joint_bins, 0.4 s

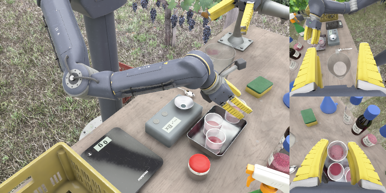R joints 56 27 -43 79 -135 76 -38, 794 -125 1001, 47 55 -69, 76 -65 0, 55. L joints 83 43 -83 92 157 -64 132, 608 72 1140, -11 -89 -45, -99 11 2, 110. Camera 946 -769 1595, -47 55 -69, 77 64 -1

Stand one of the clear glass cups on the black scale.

132 150 131 168 96 147 187 121 128 128 128 128 128 128 128 255
